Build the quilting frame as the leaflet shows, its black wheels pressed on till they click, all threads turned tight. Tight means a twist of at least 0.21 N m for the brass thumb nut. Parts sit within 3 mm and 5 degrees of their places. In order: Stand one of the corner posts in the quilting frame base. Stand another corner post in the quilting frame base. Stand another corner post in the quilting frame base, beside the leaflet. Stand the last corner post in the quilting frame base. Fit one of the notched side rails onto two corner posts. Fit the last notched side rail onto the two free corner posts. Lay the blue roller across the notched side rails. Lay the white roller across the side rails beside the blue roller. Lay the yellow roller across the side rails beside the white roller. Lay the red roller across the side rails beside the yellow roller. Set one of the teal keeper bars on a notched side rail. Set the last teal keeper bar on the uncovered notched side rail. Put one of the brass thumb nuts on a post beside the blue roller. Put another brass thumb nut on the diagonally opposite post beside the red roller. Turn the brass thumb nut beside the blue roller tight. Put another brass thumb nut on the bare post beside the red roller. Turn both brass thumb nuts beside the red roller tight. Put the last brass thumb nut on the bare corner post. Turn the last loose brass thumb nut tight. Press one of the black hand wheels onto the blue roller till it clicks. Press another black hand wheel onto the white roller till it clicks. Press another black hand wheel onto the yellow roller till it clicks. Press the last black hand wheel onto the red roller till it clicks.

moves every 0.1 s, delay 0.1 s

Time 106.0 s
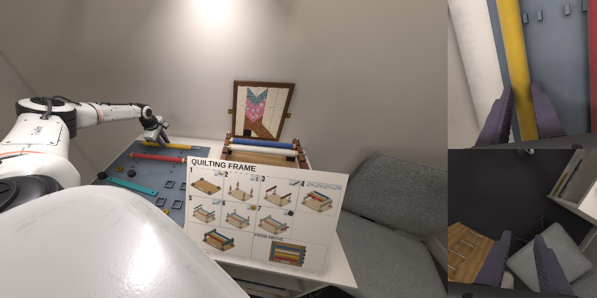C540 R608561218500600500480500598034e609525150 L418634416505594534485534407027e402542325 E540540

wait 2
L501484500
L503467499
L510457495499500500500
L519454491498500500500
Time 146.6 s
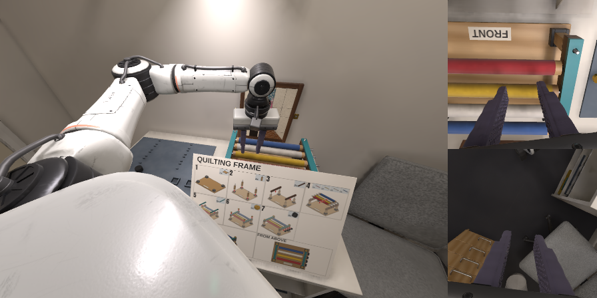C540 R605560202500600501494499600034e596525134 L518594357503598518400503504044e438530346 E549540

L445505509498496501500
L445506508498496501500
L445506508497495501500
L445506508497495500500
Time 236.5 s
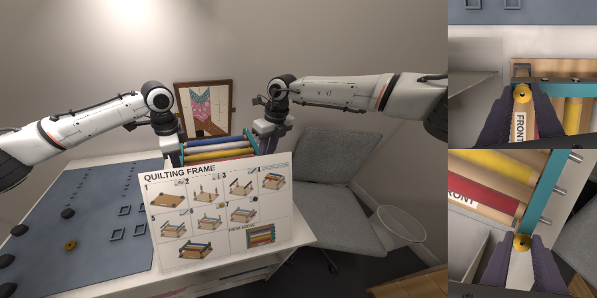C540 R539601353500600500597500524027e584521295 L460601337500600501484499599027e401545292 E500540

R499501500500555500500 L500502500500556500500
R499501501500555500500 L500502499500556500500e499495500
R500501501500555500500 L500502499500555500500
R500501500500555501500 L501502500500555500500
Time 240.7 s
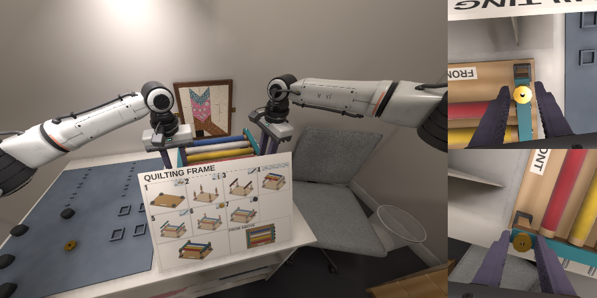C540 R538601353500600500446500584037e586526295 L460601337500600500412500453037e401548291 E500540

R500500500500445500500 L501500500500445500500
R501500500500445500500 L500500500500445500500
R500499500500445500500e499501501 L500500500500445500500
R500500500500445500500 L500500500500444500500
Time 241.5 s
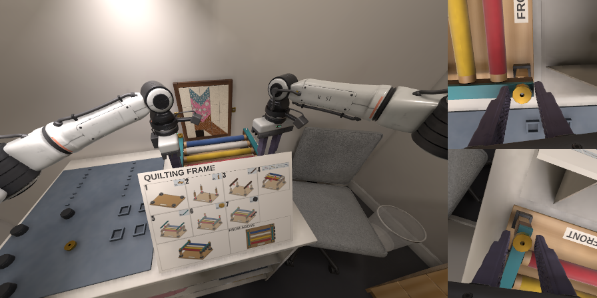C540 R539601353499600500409499460037e587529295 L460601337500600500534500406037e402549292 E500540

R500500500500500500463 L500500501500500500463
hold
hold
hold
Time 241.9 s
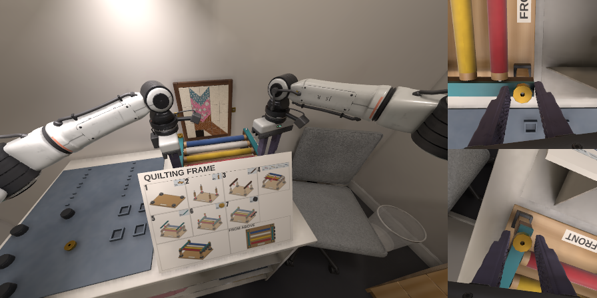C540 R539601353499600500409499459037e587529295 L460601337500600500534500406036e402549292 E500540

hold
hold
hold
hold
R500500500500523499500 L500500499500523500500
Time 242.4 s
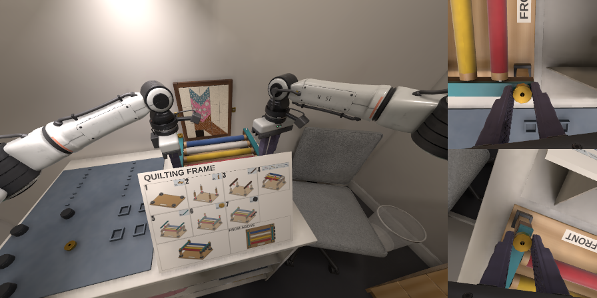C540 R539601353499600500409499459027e587529295 L460601337500600500534500406027e402549292 E500540

R500501500500547499500 L500500499500546500500
R500501500500555500500 L500500500500555500500
R500500500500555500500e499494499 L500500500500555500500e499495500
R500500500500555500500 L500500500500555500500
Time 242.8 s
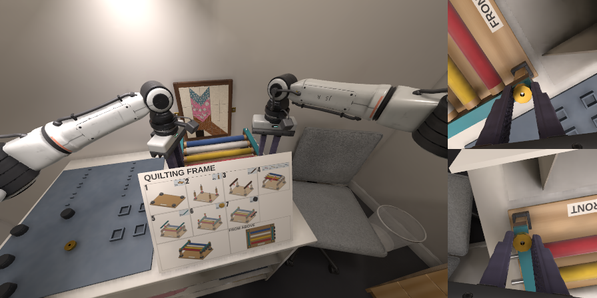C540 R538601353500600500405500532027e586527295 L460601337500600500461500408027e402548292 E500540

R500500500500555500500 L500500500500555500500
R500501500499555500500 L500500500500555500500
R500501500499555500500 L500500500500555500500
R500500500500555500500e498494500 L500500500500556500500e499495500
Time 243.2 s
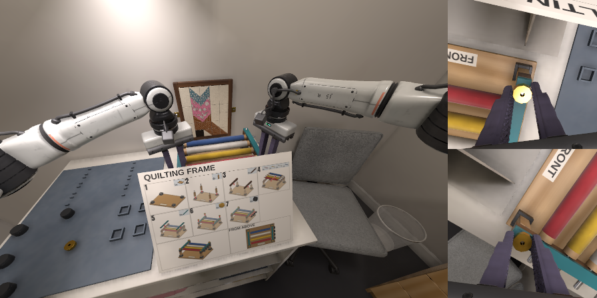C540 R539601353500600500460500592027e586526295 L460601337500600500406500466027e402547292 E500540

R500500499500556500500 L501500500500556500500
R500500500499556500500 L501500500500555500500
R500501500499555500500 L501500500500555500500
R499501500500555500500 L500500500500555500500
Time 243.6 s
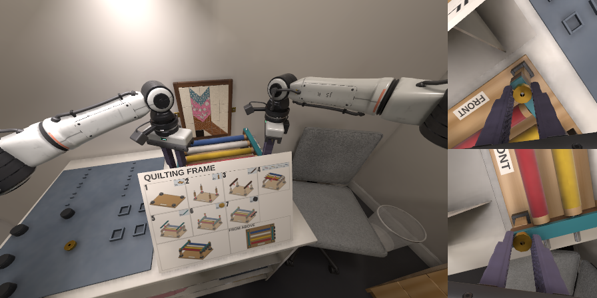C540 R539601353500600500541500591027e585524295 L460601337500600500412500547027e402546292 E500540

R499501499500555500500e498493499 L500500500500555499500e498496499
R500501500500555501500 L500500500500555499500
R500500500500555501500 L501500500500556500500
R500500500500556501500 L501500500500556500500
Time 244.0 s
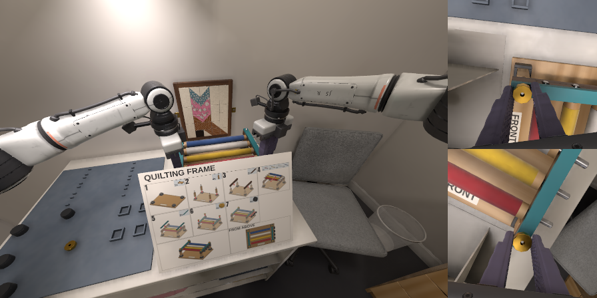C540 R539601353500600500595500532027e585521295 L460601337500600500475500597027e402545292 E500540

R499500500500556501500 L501500500500555499500
R499501500500555500500e496493499 L500500500500555499500e498496499
R499501500500555501500 L500500500500555500500
R500500500500555501500 L500500500500555500500
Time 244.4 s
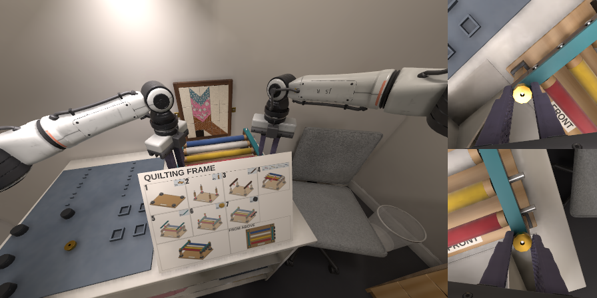C540 R539601353500600500588500452027e583518295 L460601337500600500554500584027e401544292 E500540

R500500500500555501500 L501500500500556500500
R500500500500555500500 L500500499500556500500
R500500500500555500500e495491499 L500500499500555499500e498497499
R500501500500555500500 L500500500500555499500
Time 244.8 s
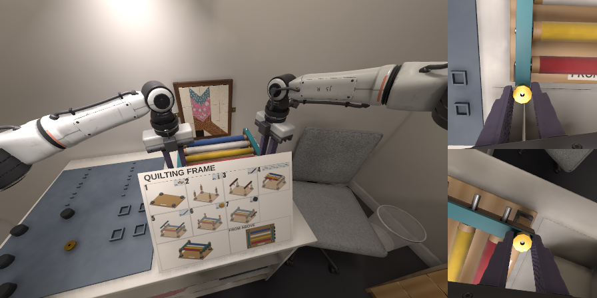C540 R539601353500600500524500403027e582516294 L460601337500600500599500517027e401543292 E500540

R500501500500556500500 L500500500500555500500
R500500500500556500500 L501500500500555500500
R500500500500551500510 L501500500500552500510
R500500500500532500500 L500500500500533500500
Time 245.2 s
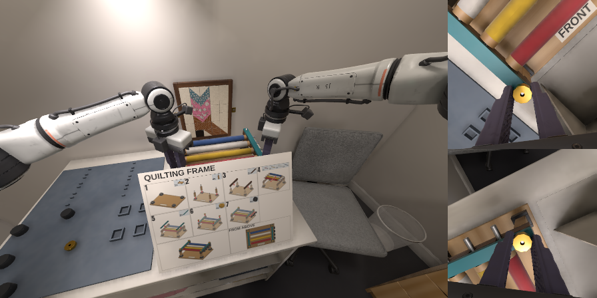C540 R539601353500600500446500416027e580513294 L460601337500600500580500440027e401543292 E500540

hold
R500500500500502500500
hold
L500500500
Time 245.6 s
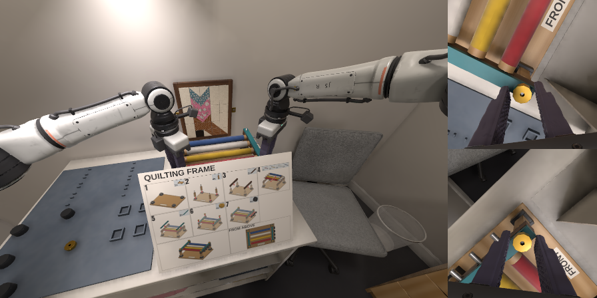C540 R539601353500600500437500422037e579512294 L460601337500600500574500433037e401543292 E500540

hold
hold
R500500500500477500500 L500500500500477500500e498496499
R500500500500454500500 L500500500500454500500
R501501500500445500500 L500500500500446499500
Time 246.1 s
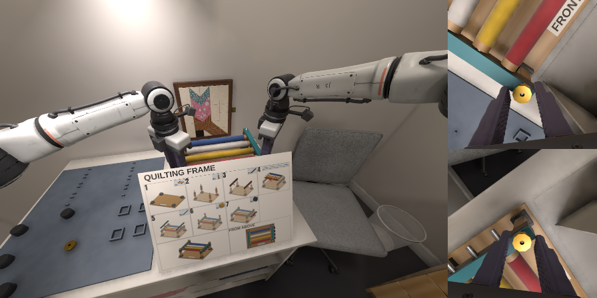C540 R538601353500600500467500406037e580514294 L460601337500600500592500461037e401542292 E500540

R500500501500445500500e504505500 L500500500500445499500
R500500500500445500500 L500500500500445500500
R499500500501444500500 L500500500500445500500
R500501500500444500500 L500500500500445500500
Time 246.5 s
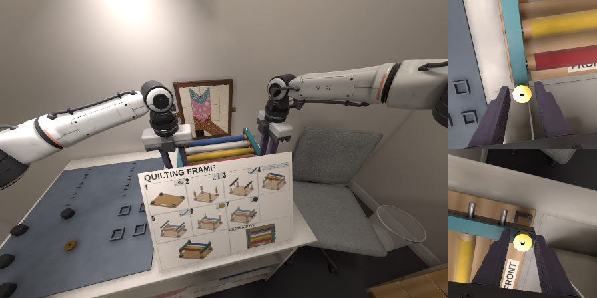C540 R538601353500600500547500412037e582517294 L460601337501600500591499541037e401544292 E500540

R500500500500445500500 L500500500499445500500e500499500
R500500500500445500500 L500500500499445500500
R501500500500445500500 L500500500500445500500
R500500500500445500500 L500500500500445500500
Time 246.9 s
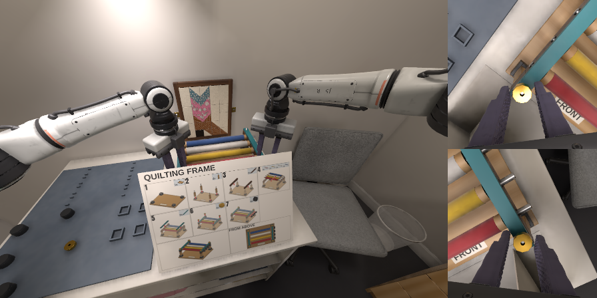C540 R539601353500600500597500475037e584520295 L460601337501600500532500595037e401544292 E500540

R500500500500445500500e502503500 L499500500500445500500
R500500500500445500500 L500500500500444500500
R500500500500445501500 L500500500499444500500e500498500
R500500500500445501500 L501500500499445500500
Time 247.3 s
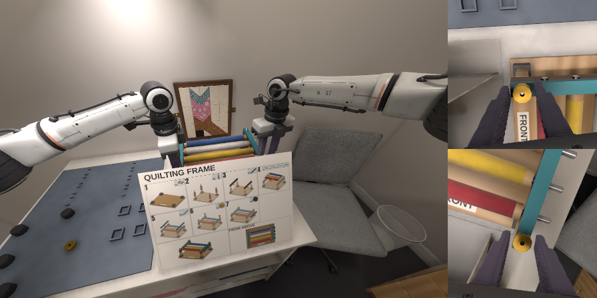C540 R539601353500600500584500555037e585522295 L460601337500600500451500587037e401545292 E500540

R500500500500445500500 L500500500500445500500
R500500500500445500500 L500501499500445500500
R500500500500445500500 L500500500500445500500
R500500500500445500500 L500500500500445500500
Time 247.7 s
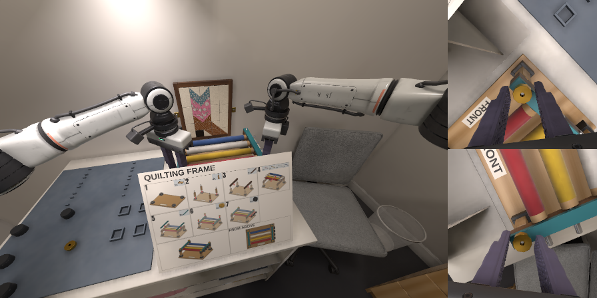C540 R539601353500600500516500599037e586525295 L460601337500600500403500523037e402546292 E500540

R500501500500444500500e500502500 L500500500500445500500e500500500
R499500500500444500500 L500500500500445500500
R499500500500445500500 L500500500500445499500
R500500500500445500500 L500500500500445499500
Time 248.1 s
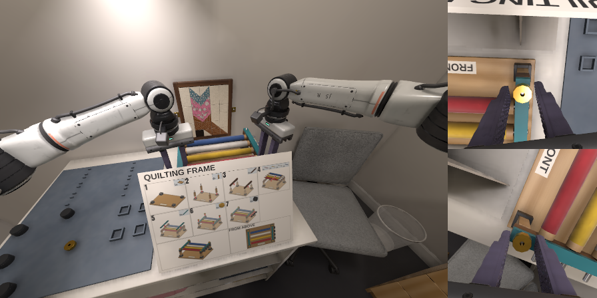C540 R538601353500600500438500578037e586526295 L460601337500600500417500444037e402547292 E500540

R501500500500445500500 L500500500500445500500e499501499
R500500500500445500500 L501500500500445500500
R500500500500445500500 L500500500500445500500
R500500500500445500500 L500500500500445499500
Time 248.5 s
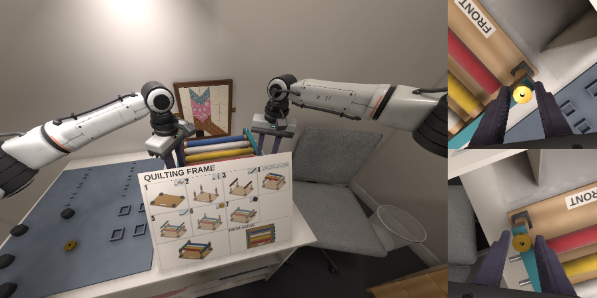C540 R538601353500600500400500507037e586528295 L460601337500600500485500401037e402548292 E500540

R500500500500448500500 L500500500500448499500e500502500
R500500500500468500500 L499500500500467500500
R501500500500489500500
R500500500500498500500 L500500500
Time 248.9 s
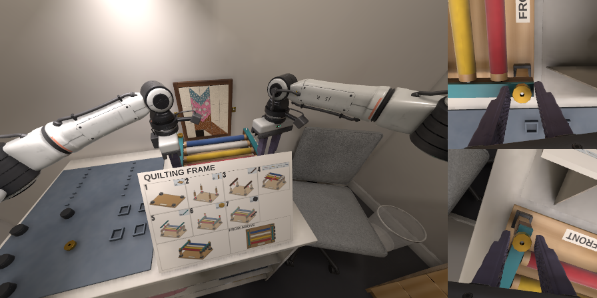C540 R539601353500600500409500459037e587529295 L460601337500600500534500406037e402548292 E500540

R500500500500500500463 L500500500500500500463
hold
hold
R500500500
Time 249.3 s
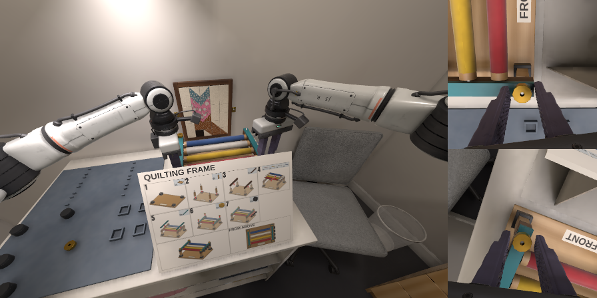C540 R539601353500600500409500459027e587529295 L460601337500600501534500406027e402548292 E500540

hold
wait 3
R500500500500523500500e499495500 L500500500500523500500
R500500500500546500500 L500500500500546500500
R500500500500554500500 L500500500500555500500
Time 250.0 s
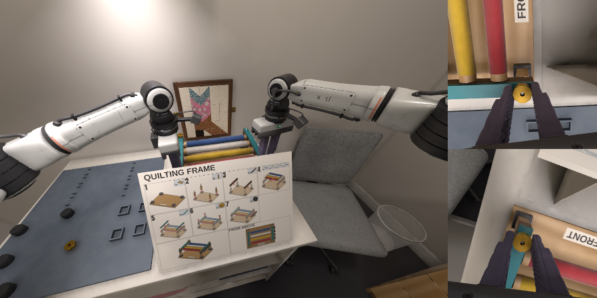C540 R539601353500600500402500481027e587528295 L460601337500600500511500401027e402548292 E500540

R500500500500555500500 L500500500500555500500
R500500500500555500500 L500500500500555500500
R500500500500555500500 L500500500500555500500e499495500
R500500500500556500500 L501500500500556500500
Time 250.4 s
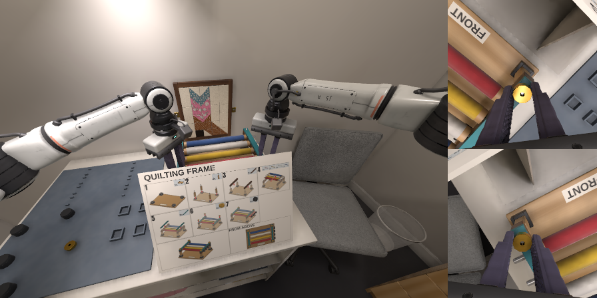C540 R539601353500600500419500559027e587527295 L460601337500600500435500424027e402547292 E500540

R500500500499556500500e496492500 L501500500500556500500
R500500500499555500500 L501500500500555500500
R500500500500555500500 L500500500500555500500
R499500499500555500500 L500500500500555500500e498497499
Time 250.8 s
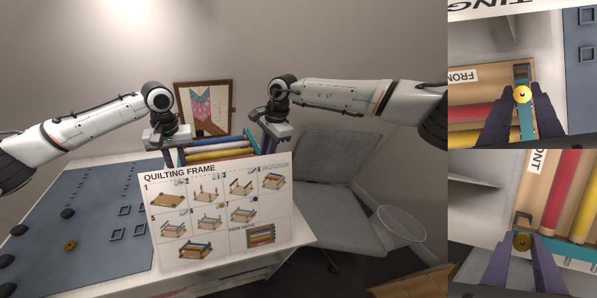C540 R539601353500600500489500599027e586524295 L460601337500600500400500497027e402546292 E500540

R500500500500555500500 L500500500500555500500
R499500500499555500500 L500500500500556500500
R500500500499556500500 L500500500500556500500e499495500
R500500500500556500500 L500500500500555500500
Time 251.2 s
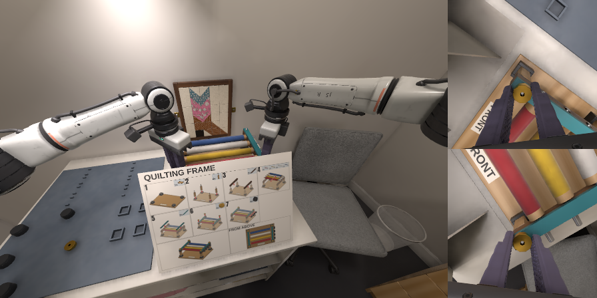C540 R539601353500600500566500575027e585523295 L460601337500600500431500572027e401545292 E500540

R500500500500555500500 L500500500500555499500
R500500500500555501500 L500500500500555500500
R500500500500555501500e498492499 L500500500500555500500
R499500500500555500500 L500500500500555500500
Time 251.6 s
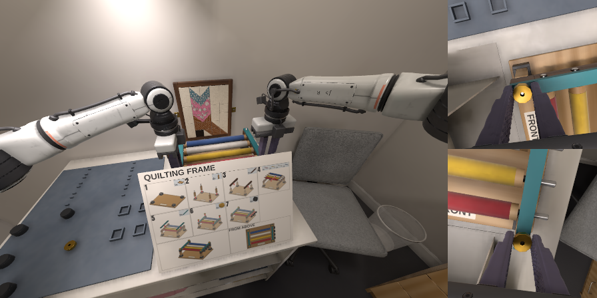C540 R539601353500600500600500502027e584520295 L460601337500600500506500600027e401544292 E500540

R499500500500555500500 L500500500500556500500
R499500500500555500500 L500500500500556500500e498496499
R500500500500555501500 L501500500500555500500
R500500500500556500500 L500500500500555500500
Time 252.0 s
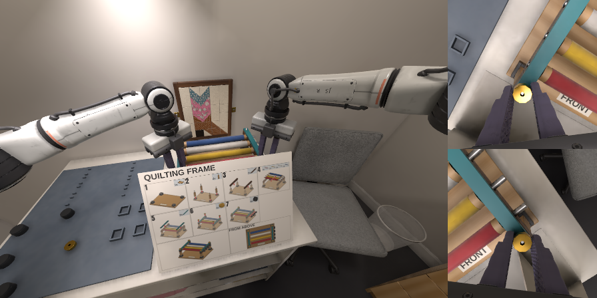C540 R539601353500600500569500428027e582518294 L460601337500600500578500563027e401543292 E500540

R500500500500556500500 L500500500500555500500
R500500500500555500500 L500500500500555499500
R500500500500555500500e494490499 L500500500500555500500e498497500
R500500500500555500500 L501500500500556500500
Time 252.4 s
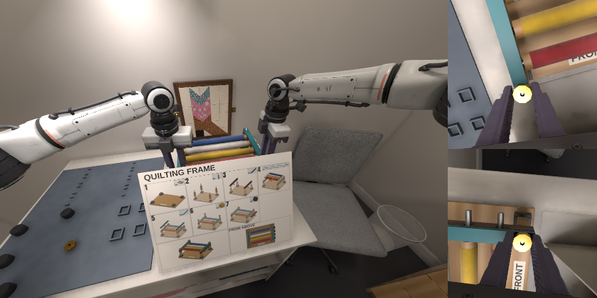C540 R539601353500600500493500400027e581514294 L460601337500600500599500486027e401543292 E500540

R500500500500551500510 L500500500500552500510
R500500500500532500500 L500500500500532500500
R500500500500512500500 L500500500500512499500
hold
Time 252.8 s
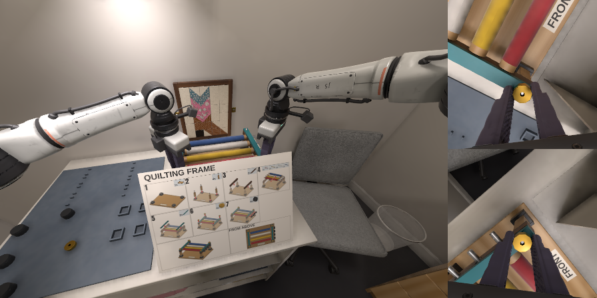C540 R539601353500600500438500421027e579512294 L460601337500600500574500432029e401543292 E500540

hold
hold
hold
hold
R500500500500477500500 L500500500500478500500
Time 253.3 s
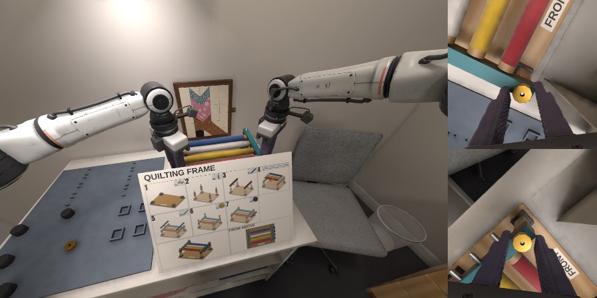C540 R539601353500600500438500422037e579512294 L460601337501600500573500432037e401543291 E500540

R500500500500454500500 L500500500500456500500e501497501
R500500500500445500500 L500500500500449500500
R500500500500445500500 L500500500500449500500
R500500500500445500500 L500501499499448500500
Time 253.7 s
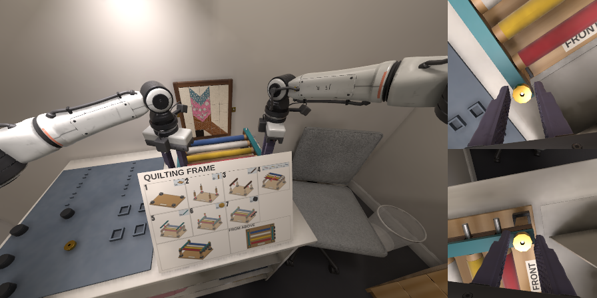C540 R538601353500600499508499400037e581516294 L460601337500600501600500495037e401543291 E500540

R500500500501445500500 L500500500499448500500
R500501500501445500500 L500499500500449500500
R500500500500445500500 L500500500500449500500e500500500
R500500500500445500500 L500501500500448500500
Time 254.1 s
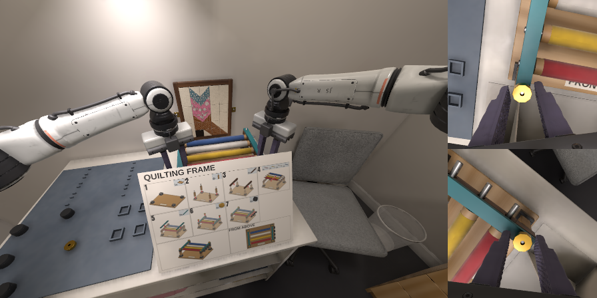C540 R538601353500600500579500438037e583519295 L460601337501600500575499566037e401544292 E500540

R500500500500445500500 L500500500500448500500
R500500500500445500500e501502500 L500500500500449500500
R500500500500445500500 L500500500499449500500
R500500501500445500500 L500500500499448500500e500499500
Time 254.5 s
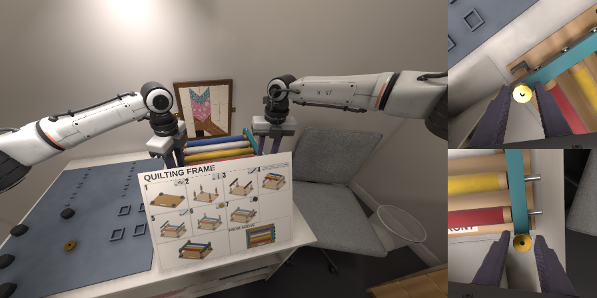C540 R538601353500600500599500516037e584521295 L460601337500600500507500600037e401545292 E500540

R500501500500445500500 L500500500500448500500
R500500500500445500500 L500500500500449500500
R500500500500444500500 L500500500500449500500
R500500500500445500500 L500500500500448500500
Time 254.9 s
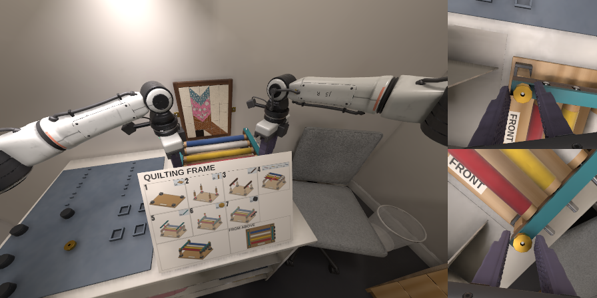C540 R538601353500600500554500584037e585524295 L460601337500600500435500576037e401545292 E500540

R500500500500445500500 L501500500500448500500e500498500
R500500500500445500500 L500500500499449500500
R500500500500445500500 L500500500499449500500
R500500500500445500500 L500500500500448500500
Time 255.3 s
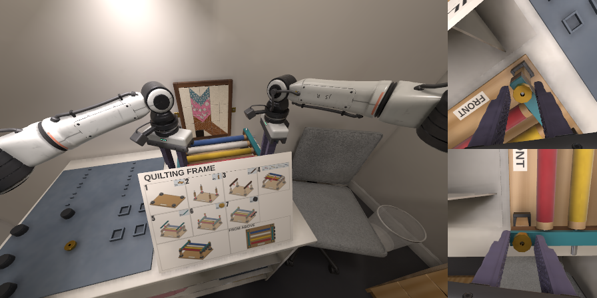C540 R538601353500600500475500597037e586526295 L460601337500600500400500509037e402546292 E500540

R500500500500445500500e500500500 L500500500500448500500
R500500500500445500500 L500500500500449500500
R500500500500445500500 L500500500500449500500
R500500500500445500500 L500500500500448500500e500500500
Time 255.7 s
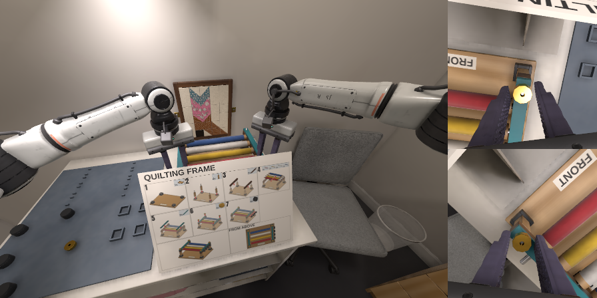C540 R539601353500600500412500547037e587527295 L460601337500600500422500437037e402547292 E500540

R500500500500445500500 L500500500500448500500
R500500500500445500500 L500500500500448500500
R501500500500448499500 L500500500500449499500
R500500500500467500500 L500500500500449500500
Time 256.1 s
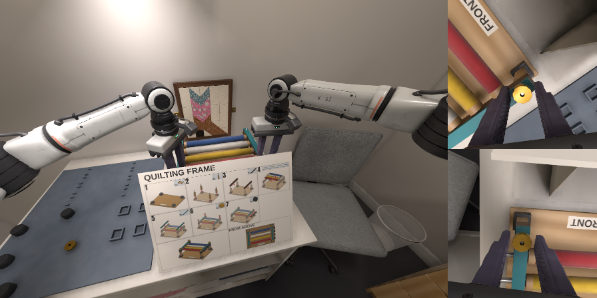C540 R539601353500600500405500469037e587529295 L460601337500600500489500401037e402548292 E500540

L499500500500452500500e500500500
L500500500500470500500
L500500500500489500500
hold
